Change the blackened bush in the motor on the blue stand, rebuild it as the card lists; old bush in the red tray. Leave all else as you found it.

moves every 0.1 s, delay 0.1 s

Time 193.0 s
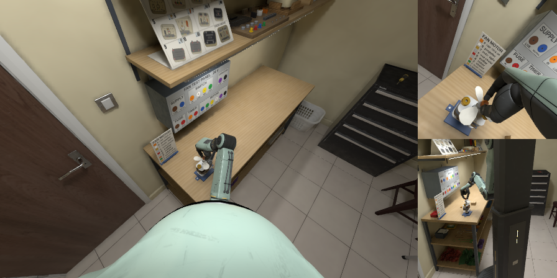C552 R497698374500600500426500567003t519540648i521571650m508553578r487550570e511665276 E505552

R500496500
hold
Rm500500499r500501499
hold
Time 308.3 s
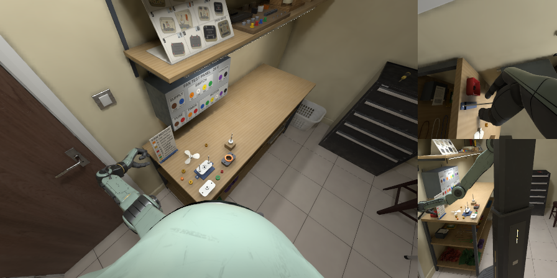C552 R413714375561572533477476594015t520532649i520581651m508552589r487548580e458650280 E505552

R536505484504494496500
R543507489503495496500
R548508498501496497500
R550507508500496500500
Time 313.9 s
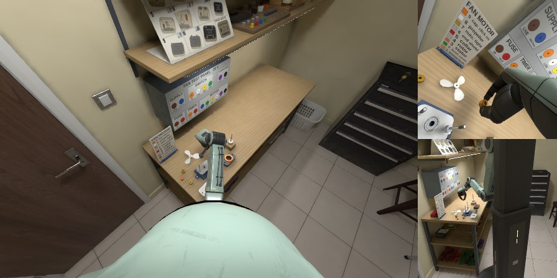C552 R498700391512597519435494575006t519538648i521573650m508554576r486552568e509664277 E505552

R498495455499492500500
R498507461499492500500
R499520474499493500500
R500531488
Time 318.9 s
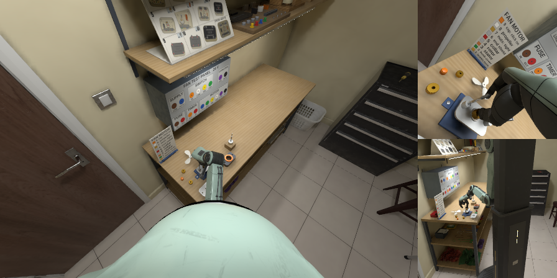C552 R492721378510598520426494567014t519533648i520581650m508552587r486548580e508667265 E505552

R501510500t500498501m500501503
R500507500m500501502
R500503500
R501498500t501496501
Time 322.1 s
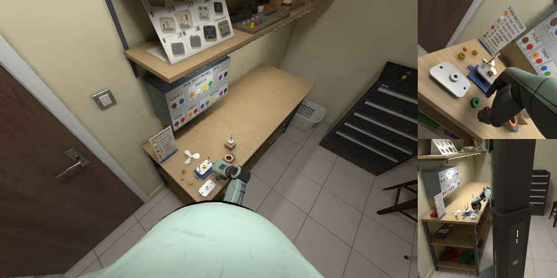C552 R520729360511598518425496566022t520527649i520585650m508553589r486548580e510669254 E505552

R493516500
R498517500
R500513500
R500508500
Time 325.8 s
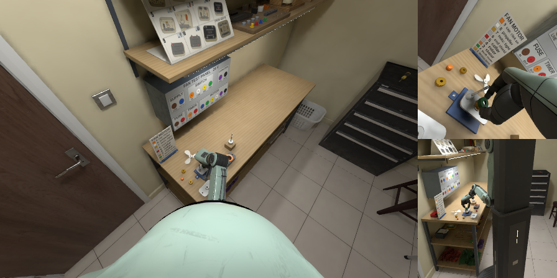C552 R497720374511598518425496566012t519535649i521578650m508554576r486551568e509668262 E505552

Rm500500502r500500502
R500500500t501505499m500499503
R501501500r500499502
R501502501
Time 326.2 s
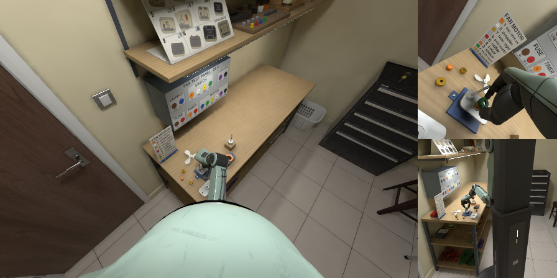C552 R497720374511598518425496566012t519534649i520578650m508553578r486551569e509668262 E505552

R501502502
R500502502
hold
R498500499
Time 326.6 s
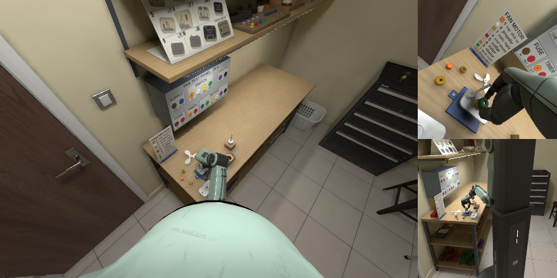C552 R497721375511598518425496566012t519534649i520578650m508553579r486550570e509668262 E505552

R498500498
R499501498
R501501498
R502500499
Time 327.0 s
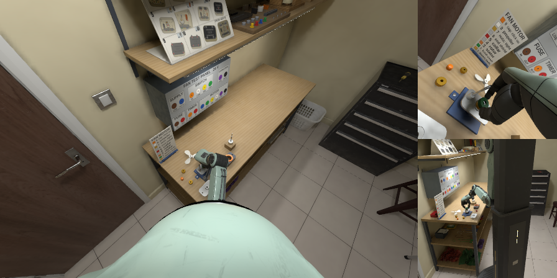C552 R497721374511598518425496566012t519534649i520578650m508553579r486550570e509668261 E505552

R502500500
R501501501
R500502501
hold
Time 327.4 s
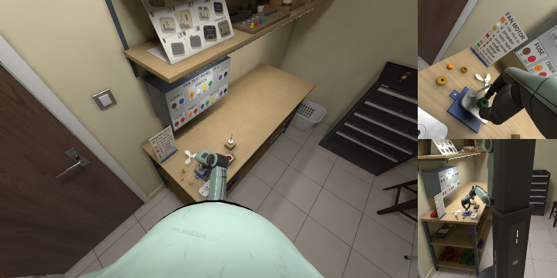C552 R498721374511598518425496566012t519534649i520578650m508553579r486550570e509668262 E505552

hold
hold
R499504500
R500507500
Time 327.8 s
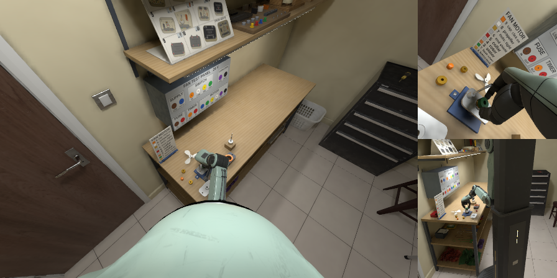C552 R497722374511598518425496566012t519534649i520578650m508553579r486550570e509668262 E505552

hold
R500501500
Rt500506499i501493498
Rt500505499i501494499
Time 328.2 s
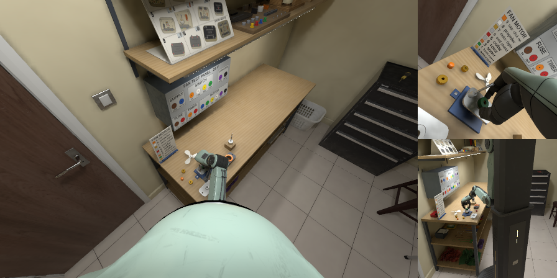C552 R497723374511598518425496566012t519534649i520578650m508553579r486550570e508668262 E505552

Rt500504499i501495499
Rt500501500i500499500
R500500500t501500500i500501500
Rt501499500
R500500500500499500500i500501500
Rt500499500
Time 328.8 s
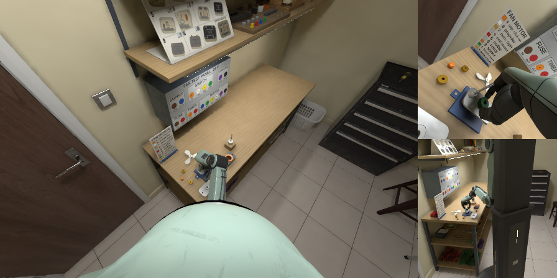C552 R497723374511598518425496566014t519533649i521580650m508553579r486550570e509668262 E505552

Rt500497500i499503500
Rt500493500i499506500m500500502r500499503
R500499500t500491500i499509500m500501504r500499506
R500490500t501490500i500510500m500500505r500499506
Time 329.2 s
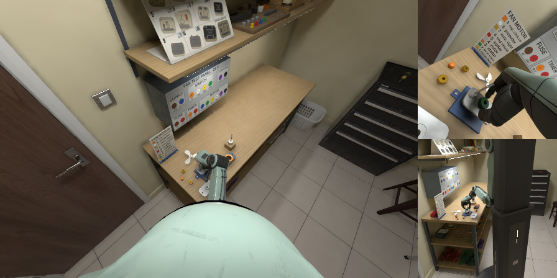C552 R497723374511598518425496566024t519527649i520586650m508553581r486549573e509668262 E505552

R500480500t501489500i500510500m500501505r500499505
R500470501t500489500i500510500m500499506r500499503
R500463500m500499505r500500502
R501463500r500500502
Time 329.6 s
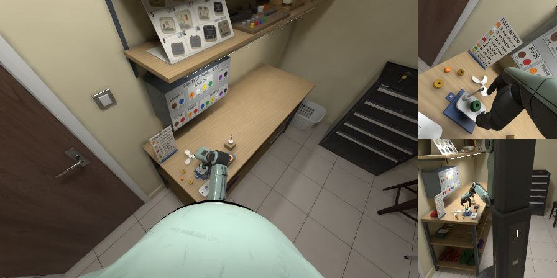C552 R497711374511598519425496566042t519514649i519598650m508552588r486548579e509668263 E505552

R503468502
R515478507499501500500
R528489513498501499500
R538499517
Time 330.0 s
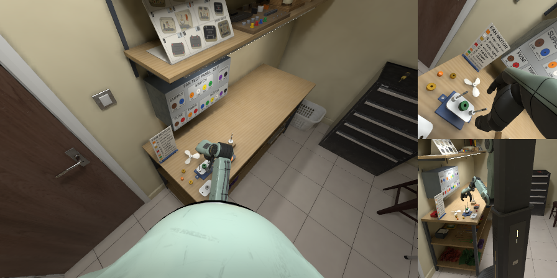C552 R504701377512598517425497566044t519513649i519599650m508552589r486548580e511667269 E505552

R543506519
R544512519499500499500
R543516518
R540522517500501499500
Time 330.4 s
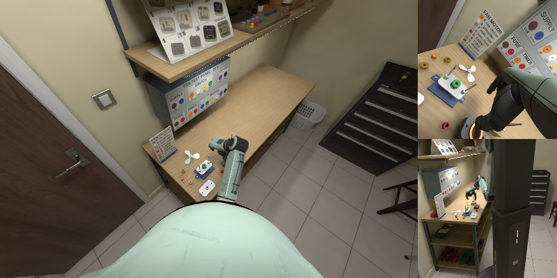C552 R523705385512598516425499566044t519513649i519599650m508552589r486548580e517663279 E505552

R536527515500501498500
R528531512
R520533509
R511528505
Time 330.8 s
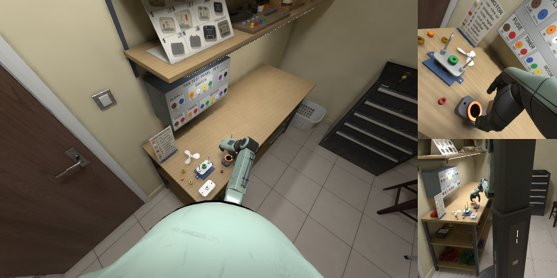C552 R536719391513598515426500567044t519513649i519599650m508552589r486548580e523660286 E505552

R504519502
R500510500
hold
hold
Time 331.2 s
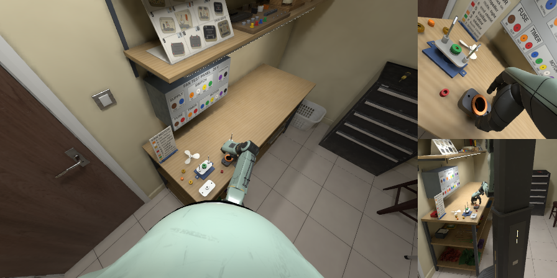C552 R537724392514598516426500567044t519513649i519599650m508552589r486548580e523659287 E505552

hold
R500506500
R500512500
R500516500
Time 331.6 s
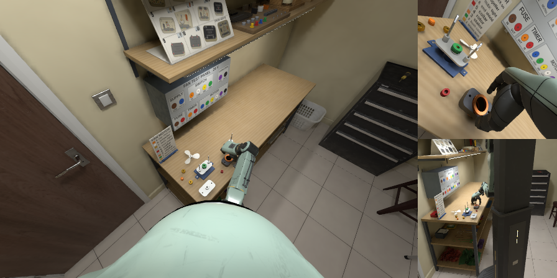C552 R537727392514598516426500567044t519513649i519599650m508552589r486548580e523659287 E505552

R500517501500499500500
R500513500
R500508500500500500500
hold
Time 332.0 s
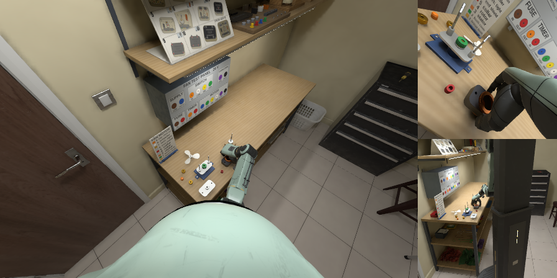C552 R537733392514598515425500566044t519513649i519599650m508552589r486548580e524658288 E505552

hold
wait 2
Rt500503500
Rt500506500i500496500
hold
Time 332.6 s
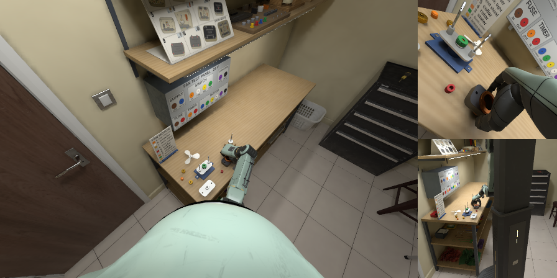C552 R537733392514598515425500566042t519514649i519599650m508552589r486548580e524658288 E505552

Rt500505500i500496500
Rt500504500i500495500
Rt500504500i500494500
Rt501500500i500498500
Rt501509498i501490498m500500499r500500498
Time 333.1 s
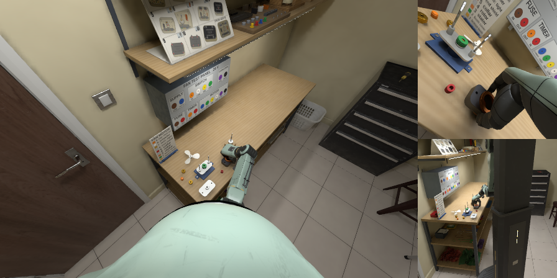C552 R537733392514598515425500566034t519520649i519593650m508552589r486548580e524658288 E505552

Rt501519496i502481496m500500496r500500496
Rt502526495i503475495
R500498500m500500496r500500496
R500490500t502526495i504474495m500500496r500500497
R499478500m500500496r500500497
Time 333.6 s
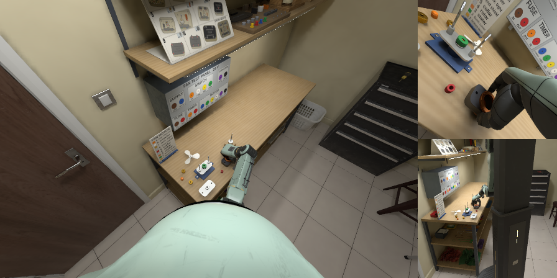C552 R537732391514598515425500566032t520521649i520592650m508552584r487548574e524659288 E505552

R497462499m500500496r500501497
R492451496
R486450493m500500496r500501497
R479453491
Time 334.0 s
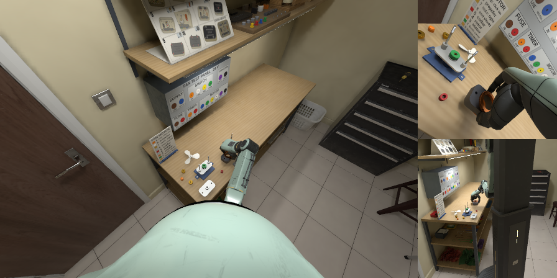C552 R534714390514598516425500567032t520521649i521592650m508552579r486549571e521661284 E505552

R472460488m500501497r500501497
R467464486
R462471483
R459476482m500501499r500502499
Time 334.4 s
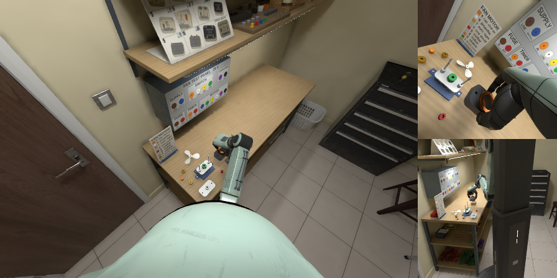C552 R520699384514598516425500567032t520521649i521592650m508553576r486550568e516664278 E505552

R457484481
R456490481500501500500
R461500483
R470507487
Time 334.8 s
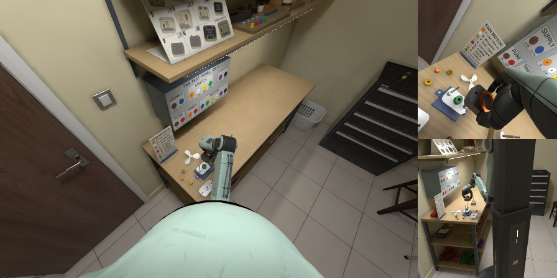C552 R502695376515598515426501567033t520521649i521592650m508554576r486552567e510666269 E505552

R483511492
R495512497
R500507500
R501501500
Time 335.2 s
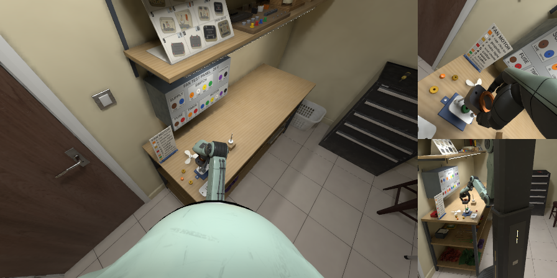C552 R497701374515598515426500567033t520521649i521592650m508554576r486552568e508667266 E505552

hold
hold
hold
hold
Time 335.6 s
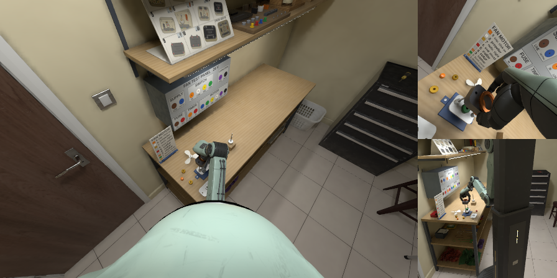C552 R497701374514598515426500567033t520521649i521592650m508554576r486552568e509667266 E505552

R500499500499500501500
R500500500499500502500
R500502500
R500503500
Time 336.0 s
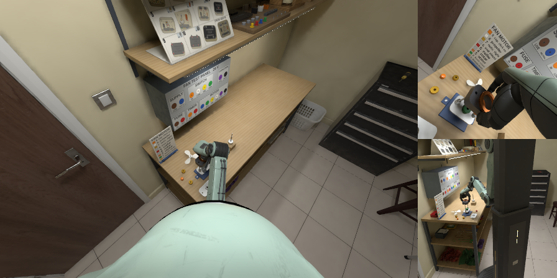C552 R497702374513598514426500567033t520521649i521592650m508554576r486552568e509667266 E505552

R500501499
hold
hold
hold
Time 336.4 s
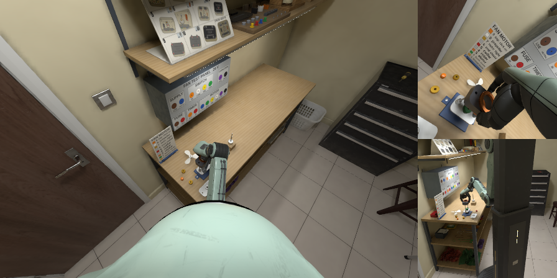C552 R497703374513598514426500567033t520521649i521592650m508554576r486552568e509667266 E505552

hold
R500506499
R500515499
R500521499
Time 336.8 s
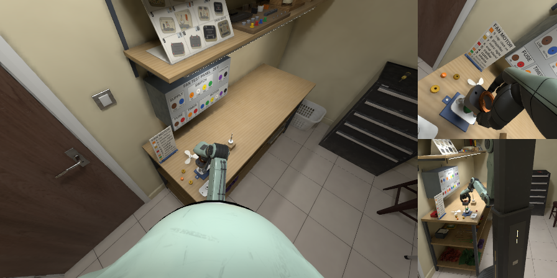C552 R497707374513598514426500567033t520521649i521592650m508554576r486552568e509667265 E505552

R500522500
R500520500
R500516500
R500510499
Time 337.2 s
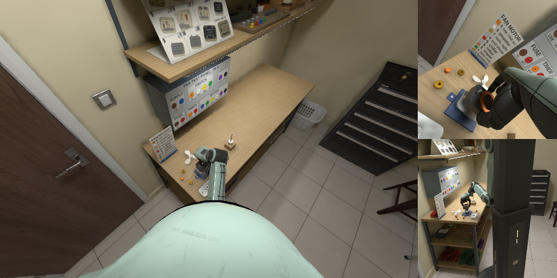C552 R497717374513598514426500567033t520521649i521592650m508554576r486552568e509667264 E505552

R500505499
hold
R500499499
hold
hold
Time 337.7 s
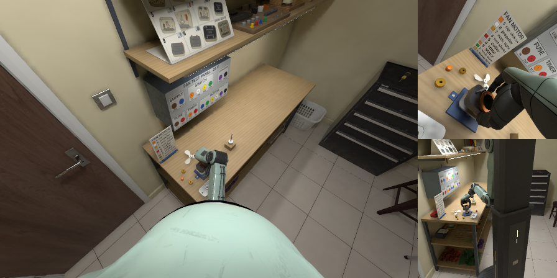C552 R497718374513598515426500567033t520521649i521592650m508554576r486552568e508668263 E505552

R500501499t501513498i501487498
Rt501500500i500499500
R500500499500499500500t500499500i500501500
hold
Rt500499500i501500500
Rt500499500
Rt500495500i500504500m500500501r500500501
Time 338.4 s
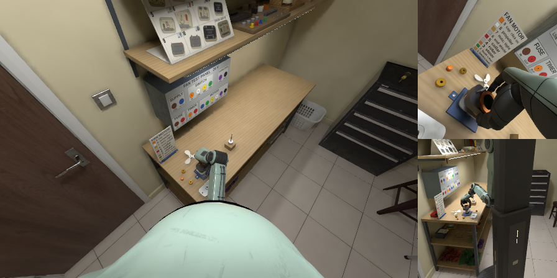C552 R497718374513598515425500567037t520519649i521594650m508554576r486552568e508668263 E505552

R500499500t500493500i499507500m500499506r500498505
R500490500t500495500m500498509r500499506
R500478500i499501500m500498509r500499506
R500467500m500500507r500499506
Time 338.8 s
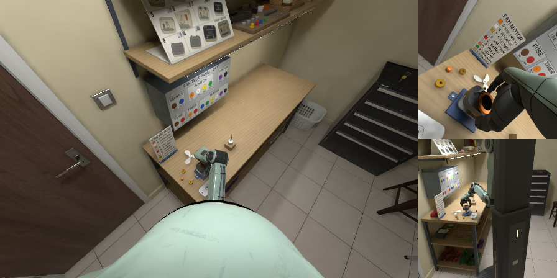C552 R497714374513598515425499567045t520513649i520601650m508552584r486551574e509667264 E505552

R502461502500501500500m500501505r500498505
R509465509498505503500r500498504
R518474517497509506500
R528484527496512508500
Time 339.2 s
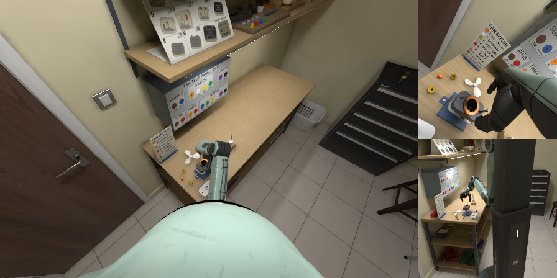C552 R501699378509599512431497572045t520512649i520599650m508553589r487548579e510666271 E505552

R535492535496514508500
R538496538496513508500
R539498537497512507500
R539499536498512507500
